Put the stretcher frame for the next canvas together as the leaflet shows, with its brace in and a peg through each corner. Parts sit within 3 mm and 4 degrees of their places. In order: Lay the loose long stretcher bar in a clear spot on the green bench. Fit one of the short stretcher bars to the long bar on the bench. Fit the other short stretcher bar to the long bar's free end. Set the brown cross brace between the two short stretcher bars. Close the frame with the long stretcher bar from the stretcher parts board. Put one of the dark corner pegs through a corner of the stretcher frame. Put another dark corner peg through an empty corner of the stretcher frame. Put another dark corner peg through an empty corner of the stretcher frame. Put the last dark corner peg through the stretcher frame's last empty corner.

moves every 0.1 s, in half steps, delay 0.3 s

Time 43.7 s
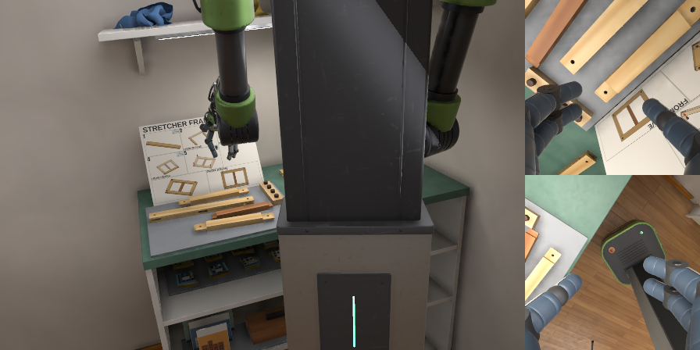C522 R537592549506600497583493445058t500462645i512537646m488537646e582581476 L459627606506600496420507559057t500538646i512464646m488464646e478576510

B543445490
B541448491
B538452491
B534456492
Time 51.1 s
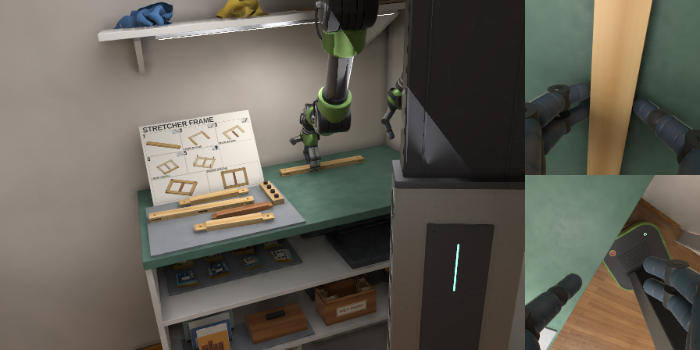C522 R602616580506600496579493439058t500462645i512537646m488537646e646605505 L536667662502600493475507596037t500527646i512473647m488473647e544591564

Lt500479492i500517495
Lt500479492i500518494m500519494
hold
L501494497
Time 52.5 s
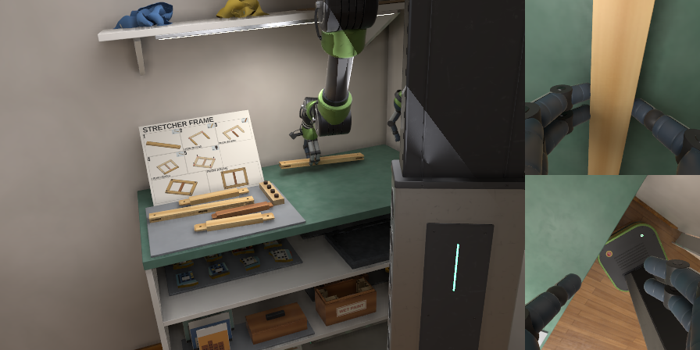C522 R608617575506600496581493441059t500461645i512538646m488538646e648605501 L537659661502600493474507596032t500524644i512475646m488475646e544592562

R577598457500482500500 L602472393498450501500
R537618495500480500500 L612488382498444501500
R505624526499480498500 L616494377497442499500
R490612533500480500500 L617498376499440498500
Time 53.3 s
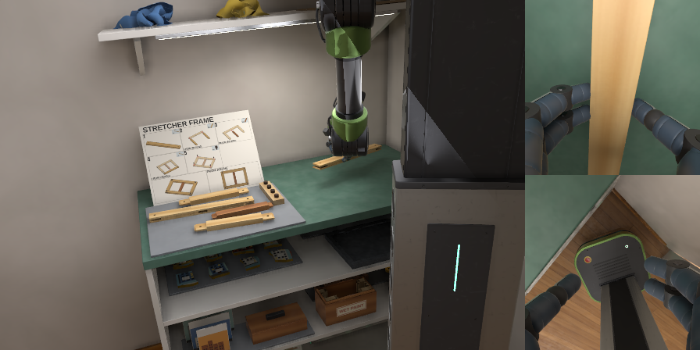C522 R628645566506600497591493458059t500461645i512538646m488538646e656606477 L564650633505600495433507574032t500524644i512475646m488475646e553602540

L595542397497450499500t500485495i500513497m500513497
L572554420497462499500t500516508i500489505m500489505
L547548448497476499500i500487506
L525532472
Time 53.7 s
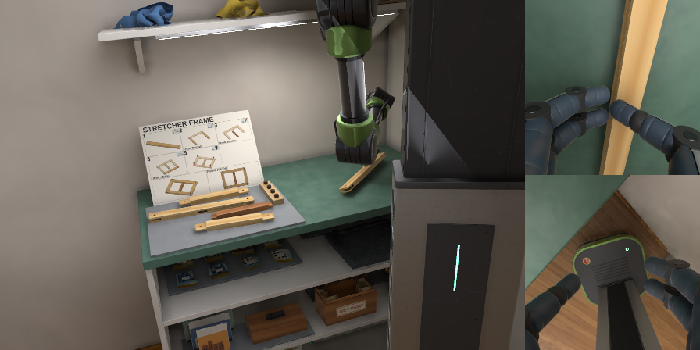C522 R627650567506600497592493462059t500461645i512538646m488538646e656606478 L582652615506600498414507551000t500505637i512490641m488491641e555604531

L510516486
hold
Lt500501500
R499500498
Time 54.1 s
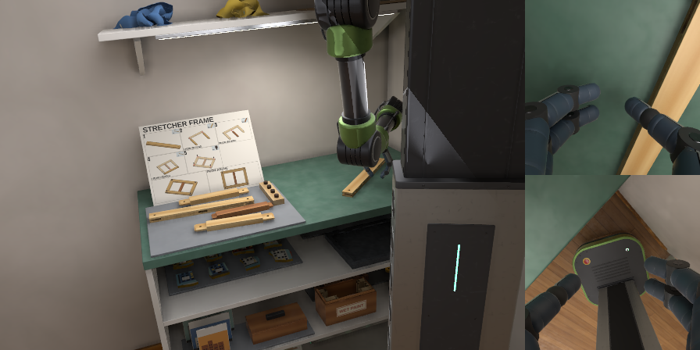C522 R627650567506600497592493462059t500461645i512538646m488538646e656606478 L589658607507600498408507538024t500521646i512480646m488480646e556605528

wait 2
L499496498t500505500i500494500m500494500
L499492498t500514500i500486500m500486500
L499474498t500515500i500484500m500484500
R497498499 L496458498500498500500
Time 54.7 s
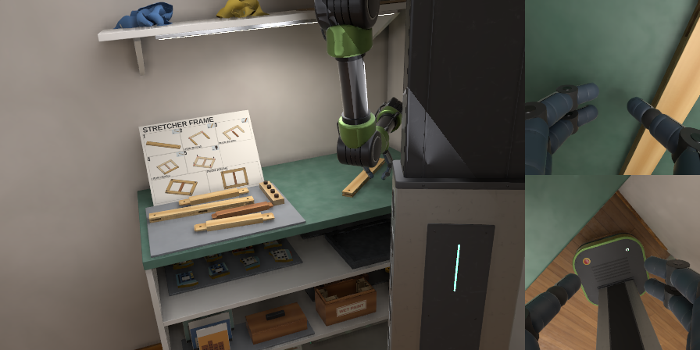C522 R627650567506600497592493462059t500461645i512538646m488538646e656606478 L589659606507600497408507538027t500523646i512479647m488479646e556605528

R486502512500502500500 L480460494503484498500
R469506530 L453472490507464496500t500502500
R441512560500506500500 L408486484517434489500
R415518586500508500500 L372490479527408483500
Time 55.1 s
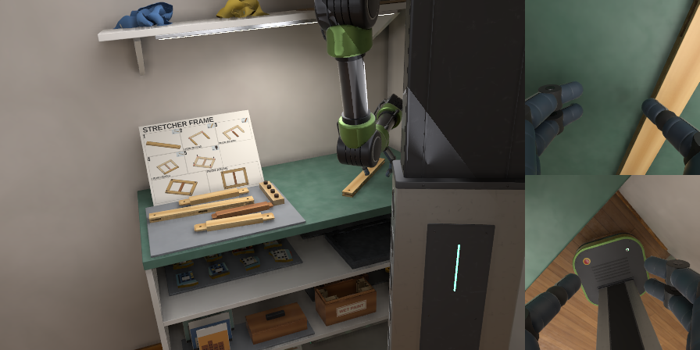C522 R627650567506600497592493462059t500461645i512538646m488538646e656606478 L589655606507600497408508538057t500538646i512463647m488464647e556605528

R396520608500510500500 L345490475537388476500
R386520618502512499500 L334488472542378473500
R382516622503512501500 L334486472542372470500
R380512624503512501500 L341486472541370468500
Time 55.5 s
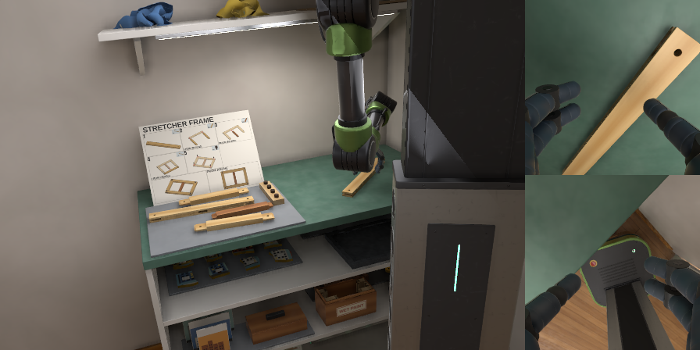C522 R619652576506600496591493459059t500461645i512538646m488538646e655607486 L576653605512599510401512505059t500539646i512462647m488462646e552606522

R380506624501512502500 L350488476538370466500
R380502624501512502500 L359490477534368464500
R385510620501512502500 L366494482530368461500
R394520612503512501500 L370498484526368459500
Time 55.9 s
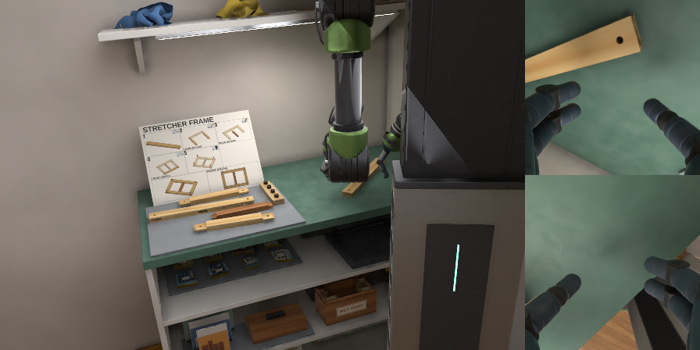C522 R601655595507600496588492453059t500461645i512538646m488538646e647604507 L551651602512591540422533448059t500539646i512462647m488462646e545606506

R416530588 L377500487522368457500
R441534563504506502500 L381502489518366455500
R467526533 L385500492513366454500
L386500493507368452500
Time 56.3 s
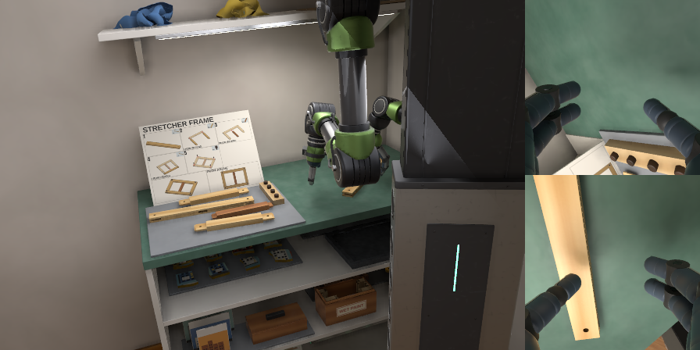C522 R583657614507600495585492448059t500461645i512538646m488538646e635595528 L529650600495582557480555419059t500539646i512462647m488462646e548606498

L386498498503368450500
L384502502501370450500
L380506507494370447500
L377510509487372447500
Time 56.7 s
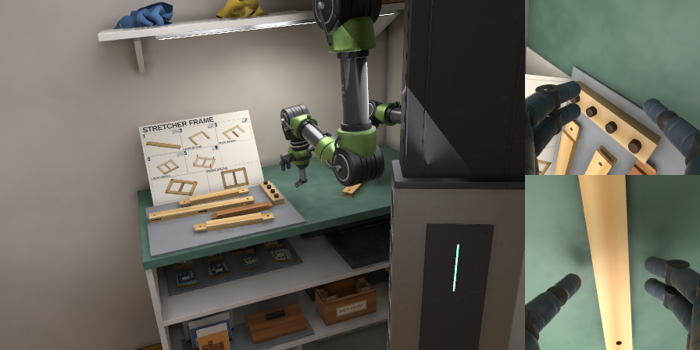C522 R577661620506600496584493446059t500461645i512538646m488538646e628588537 L511650599476582552550556434059t500539646i512462647m488462646e550606502

L373514514477374443500
L371516518468376444500
L373514521468378447500
L376510521472376454500
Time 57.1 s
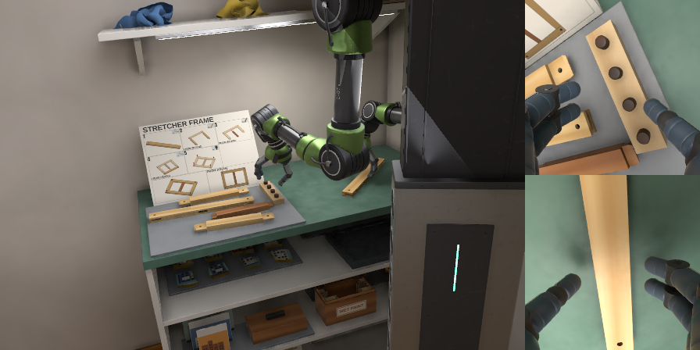C522 R577661620505600496584493446059t500461645i512538646m488538646e628588537 L492652600472591530593534484059t500539646i512462647m488462646e544606515

L383504519484372468500
L390500514491366482500
L397498510497362492500
L399498506500360500500
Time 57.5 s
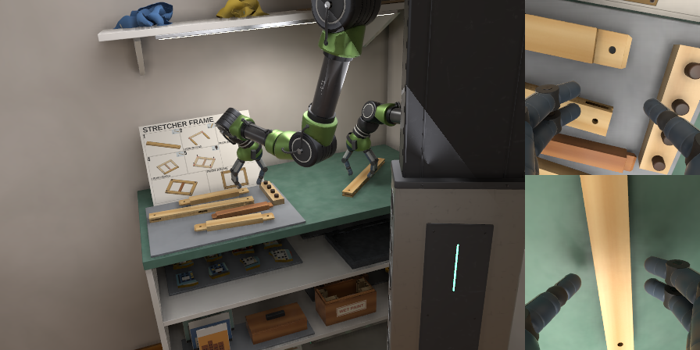C522 R577662620506600496584493446059t500461645i512538646m488538646e629589537 L472655603489599500589510544059t500539646i512462647m488462646e526602533

L397502503501360502500
L399510499502366503500
L414518496502388503500
L435524495502414503500
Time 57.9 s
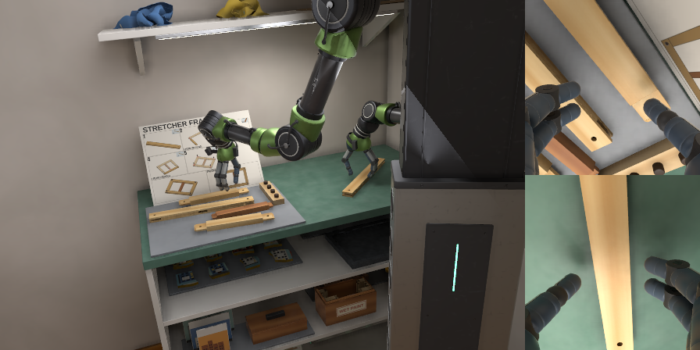C522 R577661620505600497584493446059t500461645i512538646m488538646e629589537 L456655605498600492538508592059t500539646i512462647m488462646e517598537

L461518495502446503500
L480510494501472504500
hold
hold
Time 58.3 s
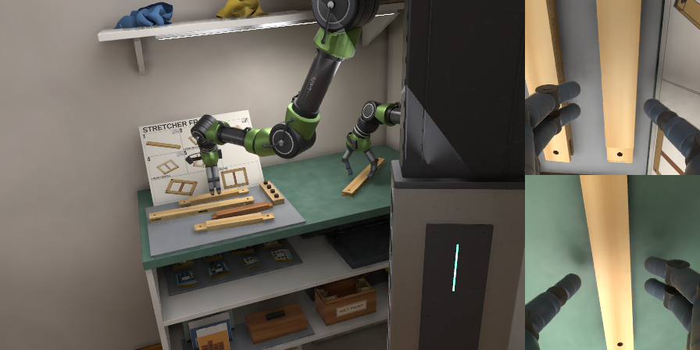C522 R577661620506600497584493446059t500461645i512538646m488538646e629589537 L443658605503600493481508598059t500539646i512462647m488462646e513596538

hold
L502498499
hold
hold
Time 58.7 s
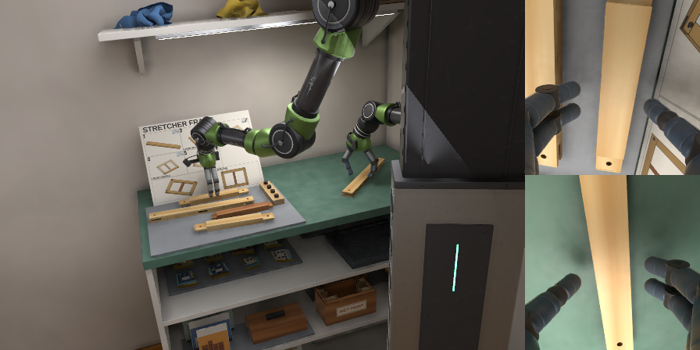C522 R577661620506600497584493446059t500461645i512538646m488538646e629589537 L441659605502600493473507596059t500539646i512462647m488462646e513596538

hold
R500498500
hold
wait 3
R502520496t500508500i500492500m500492500
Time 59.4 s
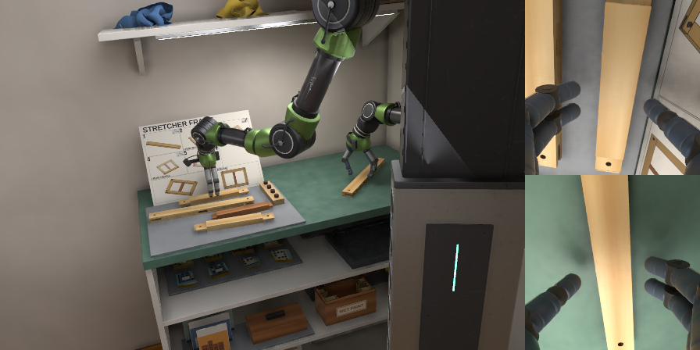C522 R577661620506600497584493446059t500461645i512538646m488538646e628588537 L441659605502600493473507596059t500539646i512462647m488462646e513596538

R504536495499500498500t500512500i500488500m500488500
R506538494t500512500i500488500m500488500
Ri500493500m500493500
Rt500506498i500496499m500496499
Rt500513496i500491498m500491498
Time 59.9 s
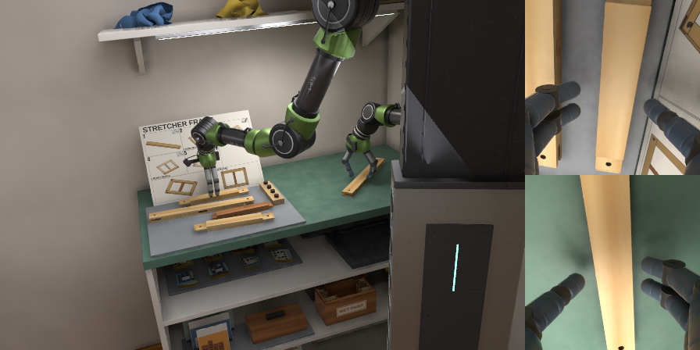C522 R577664620506600496584493446047t500467646i512532646m488532646e628588538 L441659605502600493473507596059t500539646i512462647m488462646e513596538

Rt500521492i500484495m500484495
Rt500521492i500483495m500483495
Rt500521492i500482495m500482495
hold
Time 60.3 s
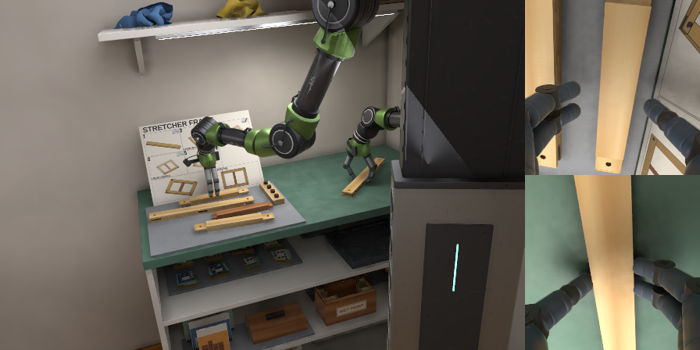C522 R577667620506600496584492446033t500476644i512526646m488525646e628587539 L441659605502600493473507596059t500539646i512462647m488462646e513596538

R501494497 L502498496
R501470497 L505488485
R502444496 L507476474
R505430490 L509458473
R515434476500498500500 L507446481500498500500
R530442454500496500500 L503450501
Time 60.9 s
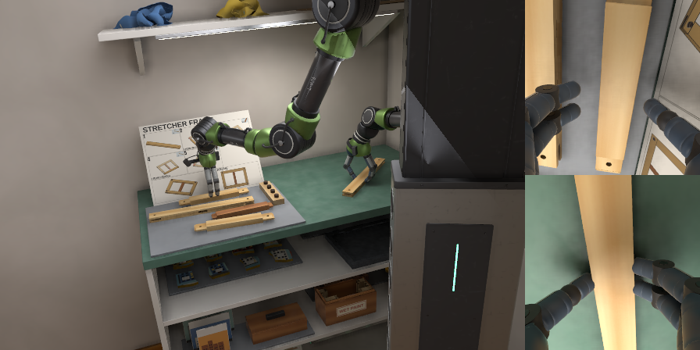C522 R577666620506600496584492446032t500476644i512525646m488525646e628588538 L441659605502600493473507596059t500539646i512462647m488462646e513597538

R543452434500492500500 L498460518500500500500
R552480416500490500500 L497476521
R555512409500488500500
R549536421500490500500
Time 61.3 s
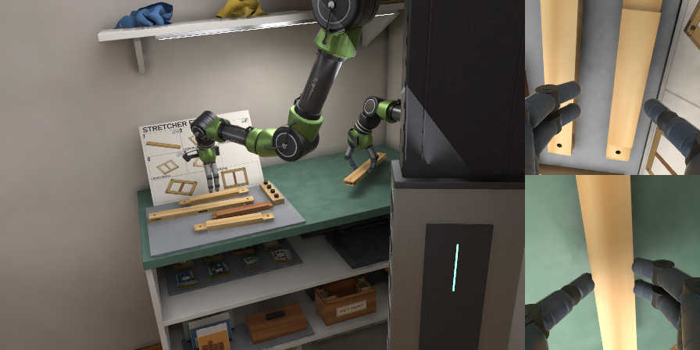C522 R579656617506600496584493447032t500476644i512525646m488525646e630591534 L442653602502600493472507596059t500539646i512462647m488462646e515598536

R537544440499492498500
R522552464
R511558481t500520493i500481494m500482494
R505550492
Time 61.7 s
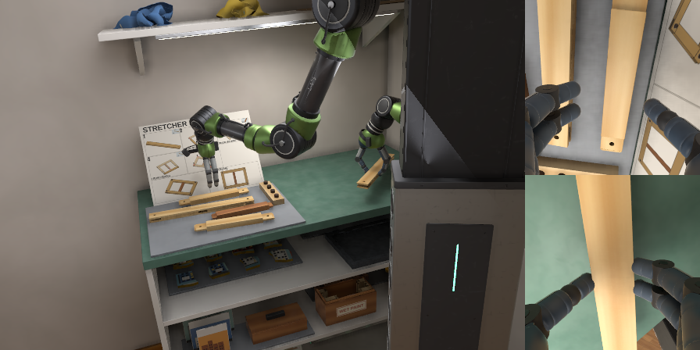C522 R587656605506600497587493452032t500476644i512525646m488525646e638599521 L442650604502600493473507596059t500539646i512462647m488462646e513597538

R502536496
R502520496
hold
hold
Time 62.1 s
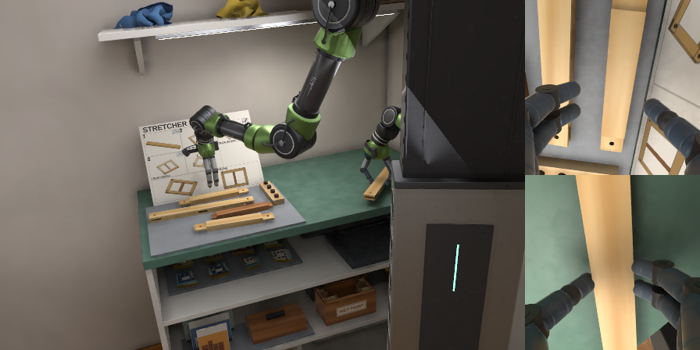C522 R589664601507600496588492453032t500476644i512525646m488525646e640601517 L442650605502600493473507596059t500539646i512462647m488462646e513597538

hold
hold
R502502499 L504504488t500497500i500503500m500503500
L509514480500502500500t500495499i500504500m500504500
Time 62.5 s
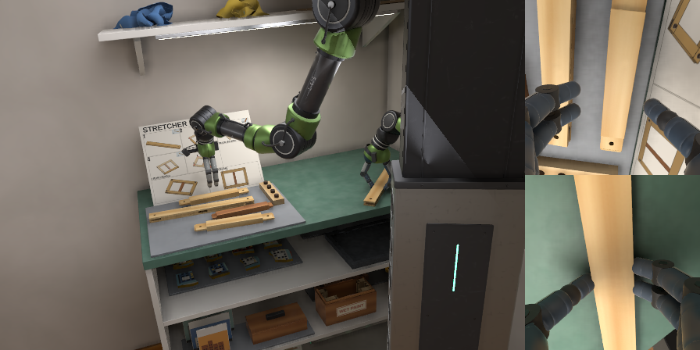C522 R589667601507600496588492453032t500476644i512525646m488525646e640601517 L442650605502600493473507596059t500539646i512462647m488462646e513597538

L510530479t500497500i500503500m500503500
L508544490t500494499i500505499m500505499
L504548507t500501500i500501500m500501500
L499542520
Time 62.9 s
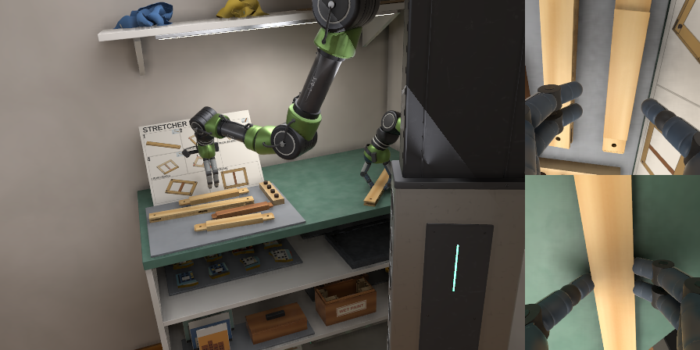C522 R589667601507600496588492453032t500476644i512525646m488525646e640601517 L442651603502600493473507596054t500535645i512465647m488465647e514597537

L498526518
L498514511t500501500i500499500m500499500
hold
hold
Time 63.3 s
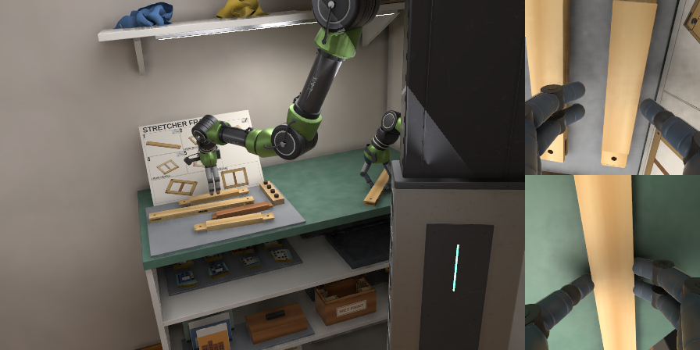C522 R589667601507600496588492453032t500476644i512525646m488525646e639601518 L442658604502600493473507596052t500535645i512466647m488466646e514597537

hold
hold
L502518499
L502536499
L502536499
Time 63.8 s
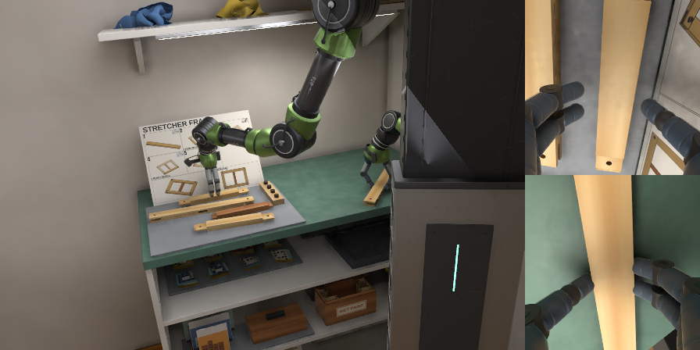C522 R589667601507600496588492453032t500476644i512525646m488525646e640601518 L442660605502600493473507596053t500536645i512466647m488466646e513596538

L502522499503500501500
hold
L502502496
hold
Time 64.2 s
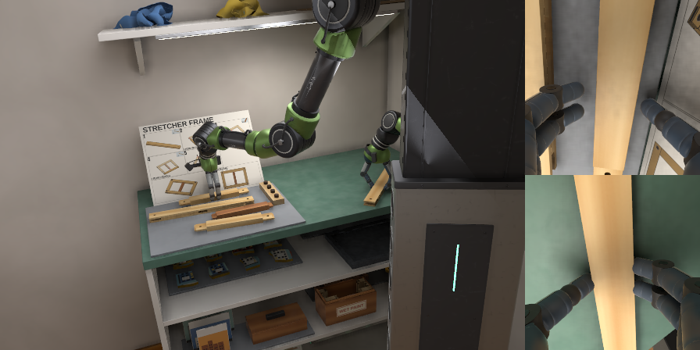C522 R589667601507600496588492453032t500476644i512525646m488525646e640601518 L442664605502600493474507596053t500536645i512466647m488466646e513596539

hold
Lt500496500i500504500m500504500
L501498497498500501500t500488500i500512500m500512500
Li500512500
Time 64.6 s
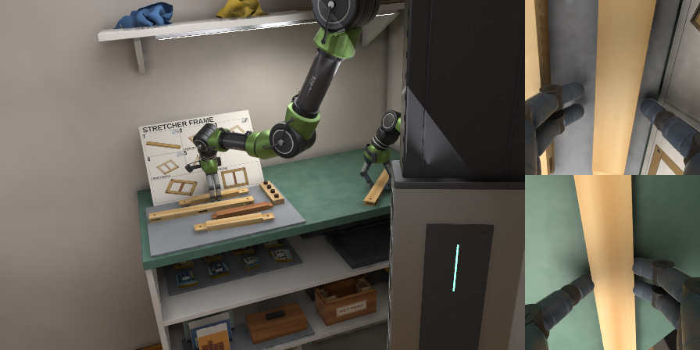C522 R589667601507600496588492453032t500476644i512525646m488525646e640601518 L442665605502600494474506596053t500536645i512466647m488466646e513596538

Lt500497500i500502500m500502500
Lt500492497i500506498m500506498
Lt500483494i500513496m500512496
Lt500478491i500518494m500517494
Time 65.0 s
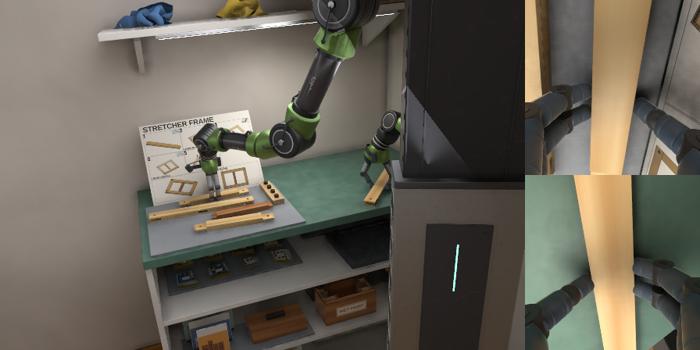C522 R589667601507600496588492453032t500476644i512525646m488525646e640601518 L442665605502600493473507596036t500527646i512474647m488474647e513596538

Lt500480493m500517495
L502494499t500479493i500518495m500518495
L502474499
L506454498
L520442501
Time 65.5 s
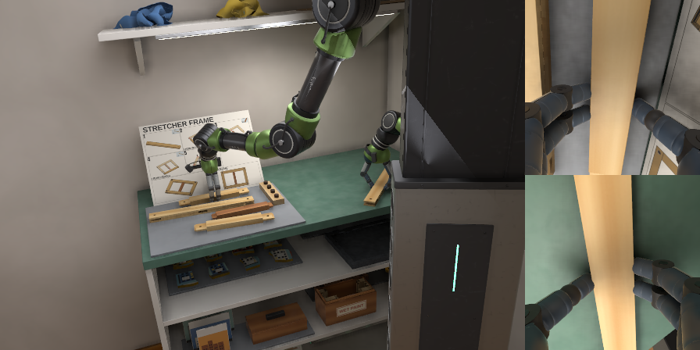C522 R589667601507600496588492453032t500476644i512525646m488525646e640601518 L442665605501600493473507596032t500524644i512475646m488475646e513596538

L543444503
L584454512
Rt500519494i500481493 L625464519
L658476526499502498500
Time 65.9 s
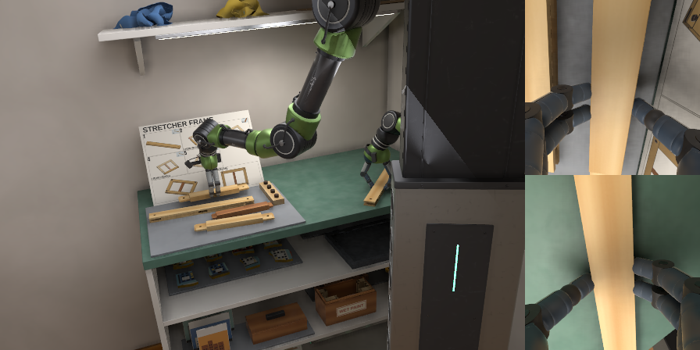C522 R589667601507600496588492453032t500476644i512525646m488525646e640601518 L443660605501600493473507596032t500524644i512475646m488475646e514597538

L676484531499504498500
L685492535499508498500
L685496539500512500500
L686498544502518499500
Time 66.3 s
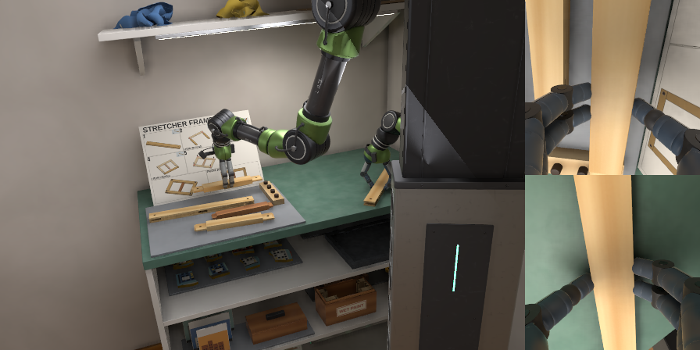C522 R589667601507600496588492453032t500476644i512525646m488525646e640601518 L458654608501600493474507596032t500524644i512475646m488475646e524601534

L685498549502522499500
L685498554501526497500
L683500557499528498500
L680498564499532498500
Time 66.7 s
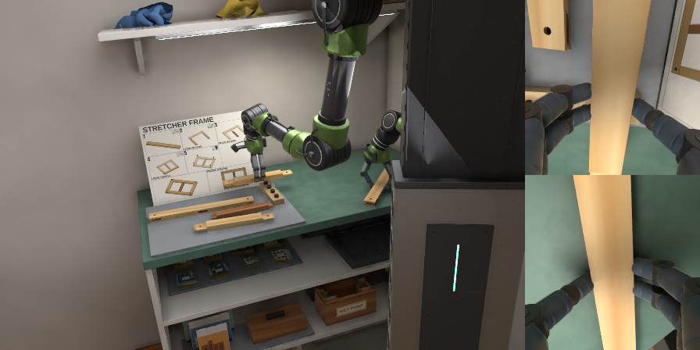C522 R589667601507600496588492453032t500476644i512525646m488525646e639601518 L486653614501600493479507598032t500524644i512475646m488475646e536604528

L679498570501534497500
L676498576502538499500
L673498583502540499500
L670498589502540499500
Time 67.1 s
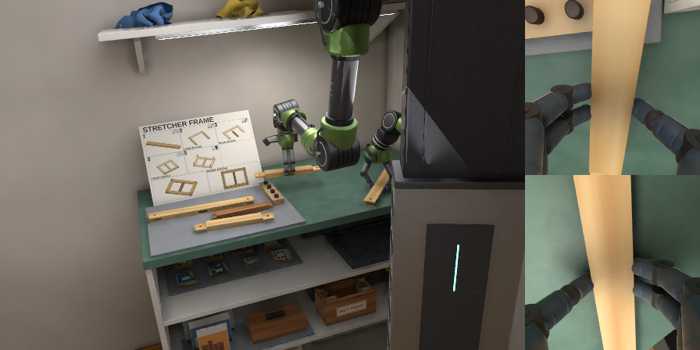C522 R589667601507600496588492453032t500476644i512525646m488525646e639601518 L514653623500600492493508599032t500524644i512475646m488475646e541605528

L666496597501540497500
L663496604501542497500
R501502497 L659498609501542497500
L649512608502540499500
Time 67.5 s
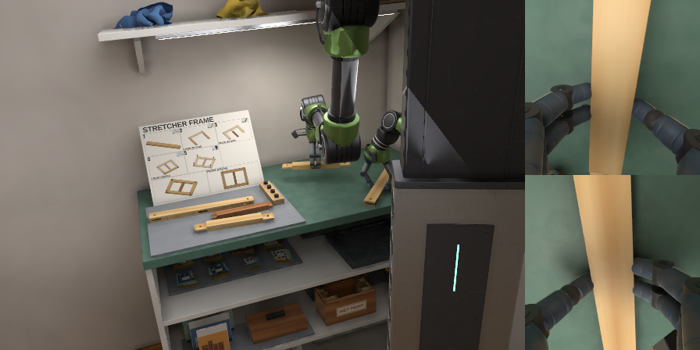C522 R589667601507600496588492453032t500476644i512525646m488525646e639601518 L541654635498600493513508599032t500524644i512475646m488475646e545603536

L634526603502536499500
L605540584502528499500
L574546562502520499500
L540548536
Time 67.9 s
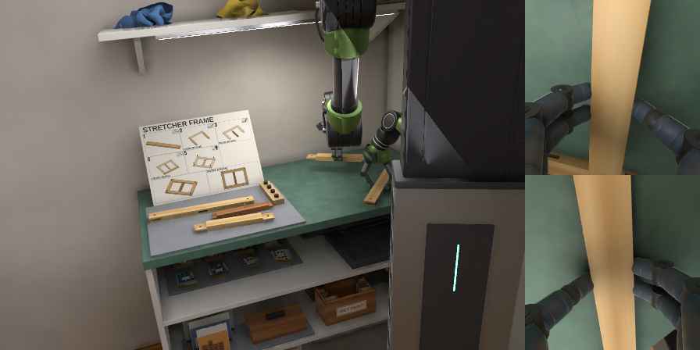C522 R589667601507600496588492453032t500476644i512525646m488525646e639601517 L565654652497600493535508593032t500524644i512475646m488475646e551597553

L518546517
L504540507
L501528502
L499518498
